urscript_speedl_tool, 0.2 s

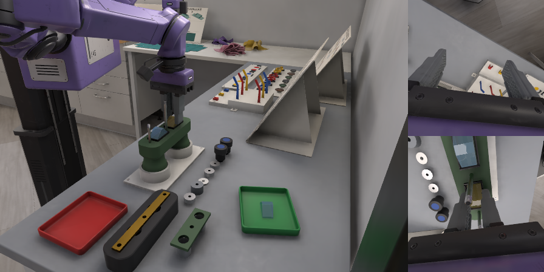R -73 294 677, 0 100 0, -92 0 40, 21. L -100 155 1023, 0 100 0, 10 0 99, 94. Base. Camera 1269, 1 46 89, 100 -2 0

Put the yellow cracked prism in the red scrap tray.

speedl(in_tool([0.003, 0.000, -0.009, 0.00, 0.00, 0.00]), a=5) # right
rq_move(210) # right
speedl(in_tool([0.000, 0.000, 0.000, 0.00, 0.00, 0.00]), a=5) # left
rq_move(0) # left
set_base([0.000, 0.000, 0.00])
